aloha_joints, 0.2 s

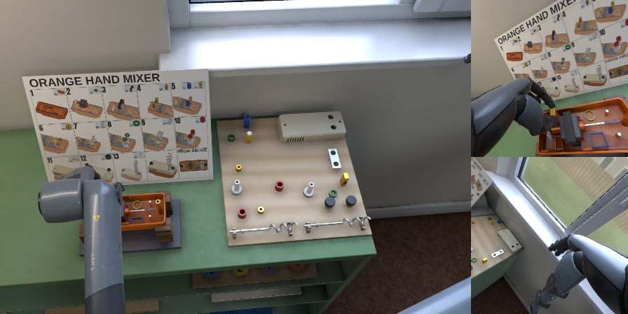R joints 23 90 28 107 -89 104 -157, 421 -331 405, 0 0 -100, 100 0 0, 96, tips 17 -13 122, 29 106 123, 6 107 125, -18 107 121. L joints 27 77 -20 92 78 -62 19, 621 449 128, -5 -16 -99, -100 -2 5, 4, tips 17 -33 123, 25 -61 124, 6 -45 63, -14 -42 56. Torso joints 607. Camera 104 381 1011, 48 -24 -84, -41 -91 4
[0.474, 1.337, -0.343, 1.609, 1.363, -1.082, 0.335, 0.04, 0.017, -0.033, 0.123, 0.025, -0.061, 0.124, 0.006, -0.045, 0.063, -0.014, -0.042, 0.056, 0.403, 1.564, 0.487, 1.875, -1.558, 1.808, -2.733, 1.00, 0.017, -0.013, 0.122, 0.029, 0.106, 0.123, 0.006, 0.107, 0.125, -0.018, 0.107, 0.121, 0.607]

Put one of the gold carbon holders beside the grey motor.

[0.437, 1.328, -0.294, 1.573, 1.445, -1.054, 0.283, 0.00, 0.019, -0.043, 0.120, 0.024, -0.052, 0.121, 0.006, -0.045, 0.063, -0.013, -0.042, 0.056, 0.403, 1.564, 0.486, 1.874, -1.559, 1.808, -2.733, 1.00, 0.017, -0.013, 0.122, 0.029, 0.106, 0.124, 0.006, 0.107, 0.125, -0.018, 0.107, 0.121, 0.607]
